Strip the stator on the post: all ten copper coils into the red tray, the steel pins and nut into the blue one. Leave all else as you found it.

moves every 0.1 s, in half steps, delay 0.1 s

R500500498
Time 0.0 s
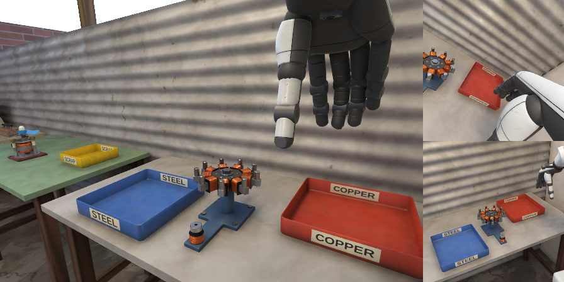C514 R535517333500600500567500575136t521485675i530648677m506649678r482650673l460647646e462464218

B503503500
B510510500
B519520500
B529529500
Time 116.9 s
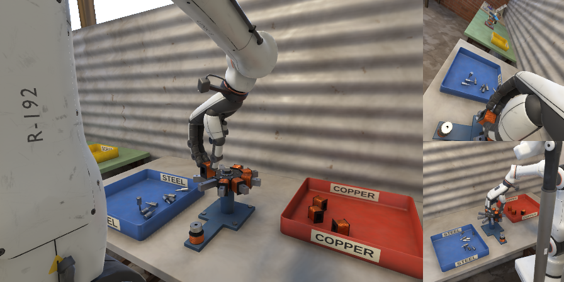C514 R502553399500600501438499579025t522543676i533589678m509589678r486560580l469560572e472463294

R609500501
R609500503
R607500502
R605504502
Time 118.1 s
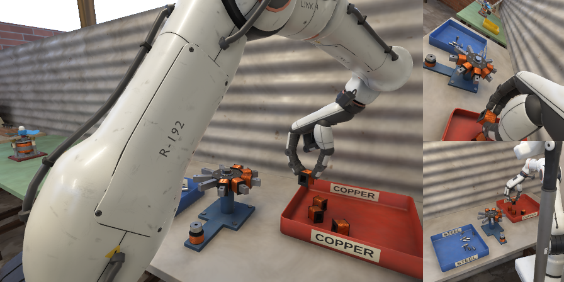C514 R570565402499600500438500579025t522543676i533589678m509589678r486561579l469560572e514483321

R593546502
R583556501
R569568500
R546582501
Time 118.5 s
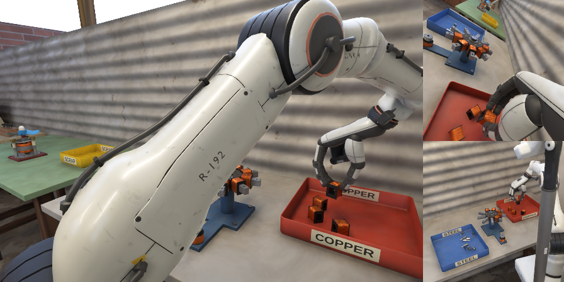C514 R589576402499600500438500579025t522543676i533589678m509589678r486561579l469560572e529499326

R524586502
R506568501
R500544500
R496520499
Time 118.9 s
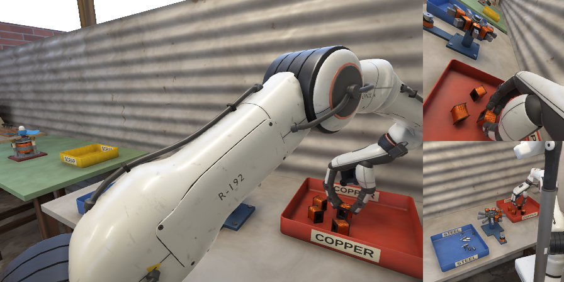C514 R594593403499600500438500579025t522543676i533589678m509589678r486561579l469560572e533506327

hold
hold
R498500500t500512497
Rt500509498i500496499m500496498
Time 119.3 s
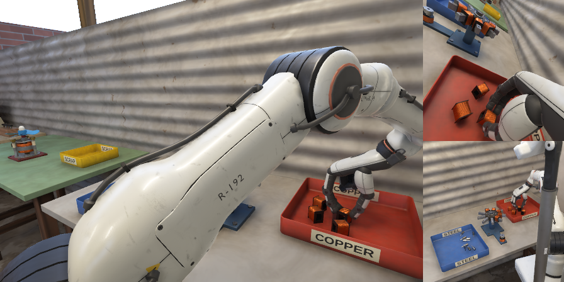C514 R594594403500600500438500579025t521543676i533589678m509589678r486561579l469560572e532505327

Rt500503500i500499500m500498500
Rt500499500i500501500m500501500
Rt500499500i500501500m500501500
Rt500499500i500502500m500502500
Rt500498500i500503500m500503500
hold
Ri500501500m500503500r500499502l500499502
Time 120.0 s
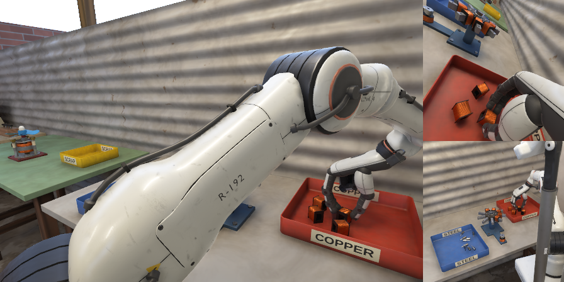C514 R594594403500600500438500579030t521540677i534592678m509592678r486561579l469560572e532506327

R498494500i500501500l500500504
R498478500r500497508l500499505
R496456499r500498505l501497508
R483430504r500496506
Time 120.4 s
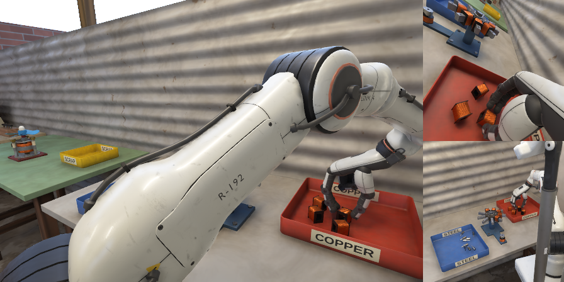C514 R594593403500600500438500579034t521539677i534594678m509595678r486559583l468559576e532505327

R466416509500498500500r500497505l501500503
R443418518500494500500l501500502
R426432523498492500500r500500503l501500502
R413446527498490502500r500501502
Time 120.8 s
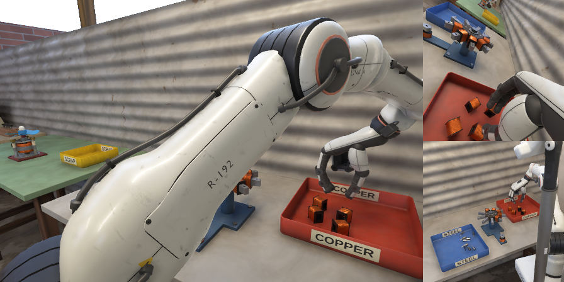C514 R587577405501600501437500577034t521539677i534594678m509595678r486555591l469557582e526497326

R407456528500488502500l500499501
R406462530500486502500r500501502
R406460530500486502500
R404462530500484502500
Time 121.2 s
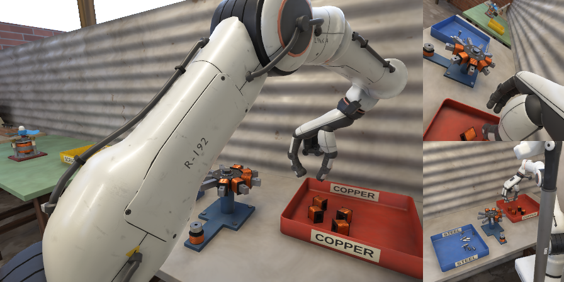C514 R568567411501600500430501572034t521539677i534594678m509595678r486556593l469555584e515487326

R402464530500484500500
R404472530500486502500
R402478530500486502500
R402488530502486502500
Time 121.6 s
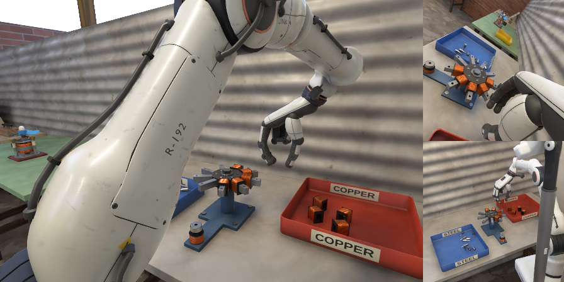C514 R544559419501600500422501562034t521539677i534594678m509595678r486557594l469555584e502479327

R400494531502486502500
R400498531500488502500
R402500532500492502500
R406502530502494502500
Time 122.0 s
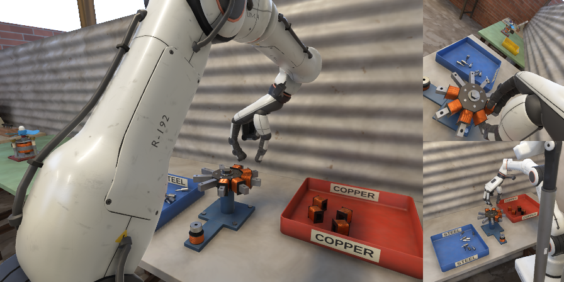C514 R525558425501600500417501555034t521539677i534594678m509595678r486557594l469555584e496477328

R419508524
R447520514
R477528505
R494530499
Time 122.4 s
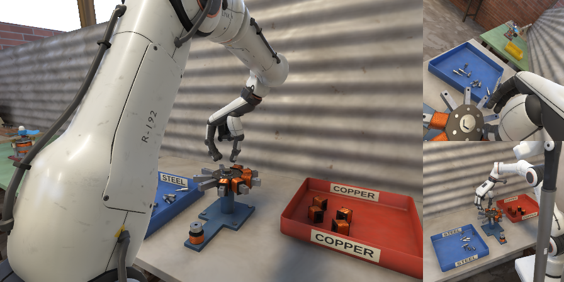C514 R508561431501600500415501553034t521539677i534594678m509595678r486557594l469555584e490476329

R502526500502500500500
R509516507
R515506519
R522504528t499499500
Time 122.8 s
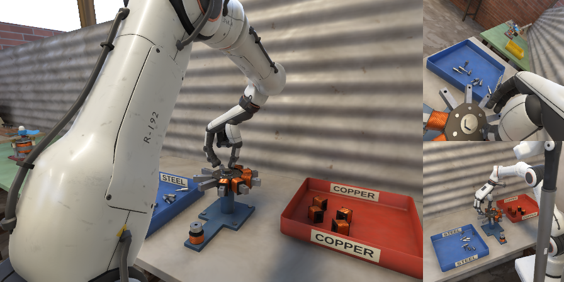C514 R508566432501600500415500553034t522539677i534594678m509595678r486557594l469555584e490477330

R524502530t498499500
R522494516
R519480497
R526480486
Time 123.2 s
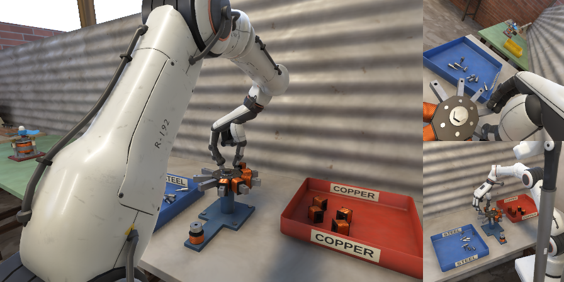C514 R512566438500600500415500553034t521539676i534594678m509595678r486557594l469555584e494481335

R536490489
R540502502
R534510513
R520516513
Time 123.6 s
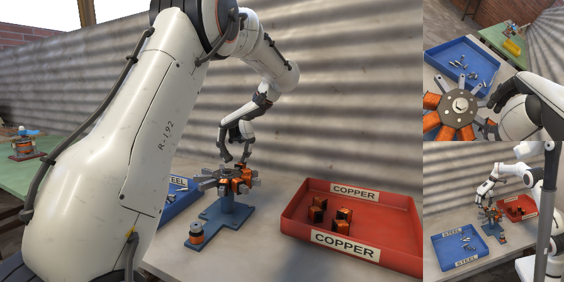C514 R519564437500600501415500553034t521539676i534594678m509595678r486557594l469555584e497482336

R507520505
R500516498
R501512496
hold
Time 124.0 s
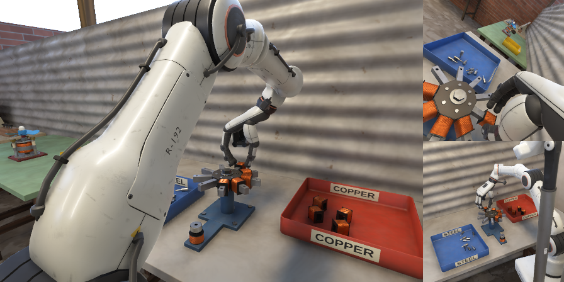C514 R522568439500600500415500553034t521539676i534594678m509595678r486557594l469555584e499486339

R500500498
hold
hold
Rt500505500i500496500m500495500
hold
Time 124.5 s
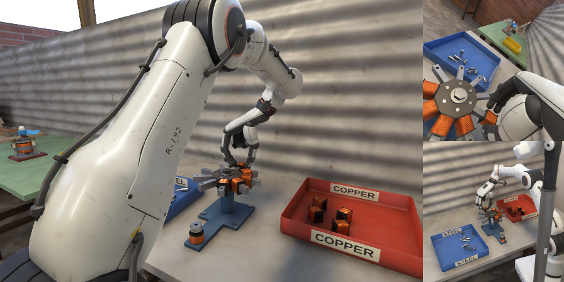C514 R522569439500600500415500553034t521539676i534594678m509595678r486557594l469555584e499486339

Ri500496500m500495500
Rt500499500i500501500m500499500
Rt500504499i500499500m500498499r500501499
Rt501510498i499496499m500496498r500500496l501501497
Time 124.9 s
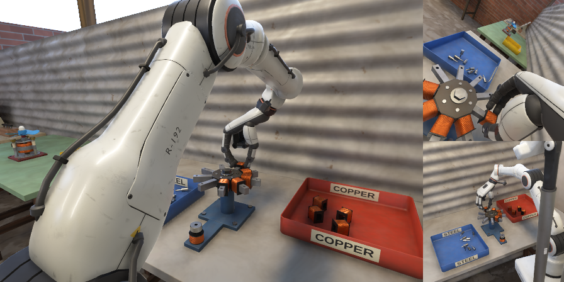C514 R522569439500600500415500553028t521541677i534591678m509590678r486557594l469555584e499486339

Rt501513497i499494499m499494498r500500496l501501496
Rr500500496l501501496
R504498503t501512497i499494499m500493498r500500496l501501496
R512498516r500500496
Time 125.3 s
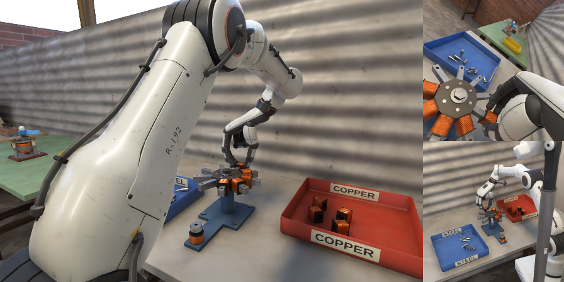C514 R522569439500600500415500553025t522543676i533590678m509590678r486557588l470557579e499486339

R518498527i500494498r500501496l500501497
R521498532r499501496l500501497
R518478525
R512448514r500501496l500501497
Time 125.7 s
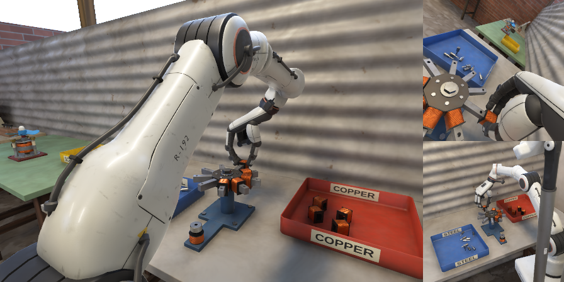C514 R526569445500600500415500553025t522543677i534590678m509589678r486558584l470558576e502491344

R510432503
R515440494500504500500
R537464483500508500500r499502499l500501499
R567490470500514500500
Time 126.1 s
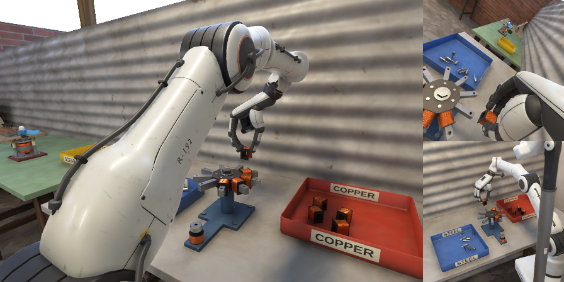C514 R531556445501600500417500555025t522543677i534590678m509589678r486559580l469559573e504493344

R589510461500520500500
R598522456500524500500r500502499
R598524456500528500500
R598524456502532500500
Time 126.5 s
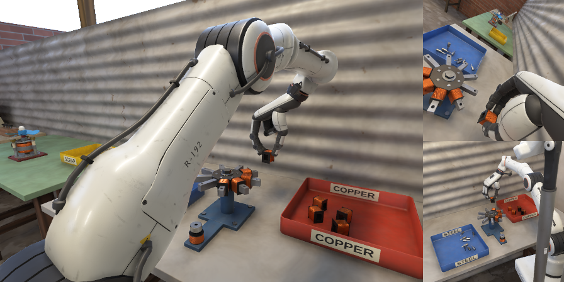C514 R548559438500600500426500567025t522543677i534590678m509589678r486561580l469560572e510494341

R600526455500534498500
R600526455500536498500
R597524458500536498500
R597524458500536498500
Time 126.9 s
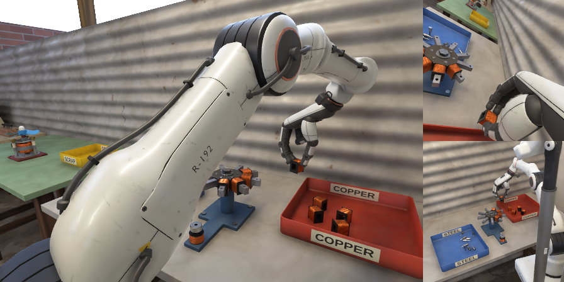C514 R570565429499600500446500584025t522543677i534590678m509589678r486561579l469560572e516494335

R597526458500534498500
R599528459501532496500
R595534460501528496500
R587548461500524498500
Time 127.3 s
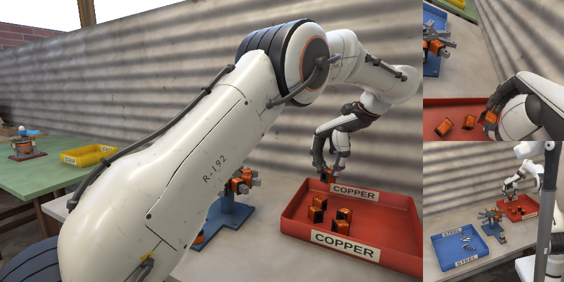C514 R592571421499600500468500595025t522543677i534590678m509589678r486561579l469560572e524497330

R569568470500518498500
R543586482501512496500
R517582493
R505562497
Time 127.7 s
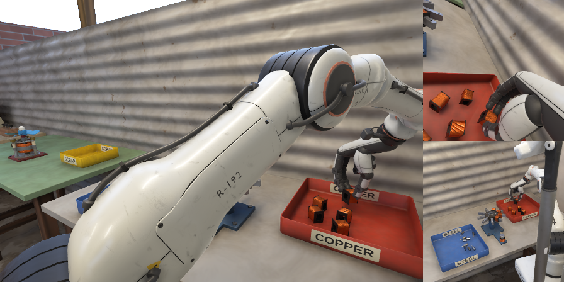C514 R605587415499600500480500598025t522543677i534590678m509589678r486561579l469560572e531505329

R498534500
R496514499
hold
R498500500
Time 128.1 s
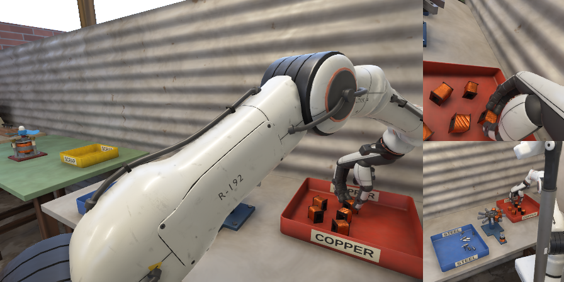C514 R605594415500600500480500598025t522543677i534589678m509589678r486561579l469560572e532506329

hold
R498500500t500506499i499497500m500497499
Rt499500500i500500501m500499500
Rt500499500i500501500m500501500
Rt500499500i500502499m500502500
Rt500499500i500503500m500503500
Rt500498500i500503500m500503500
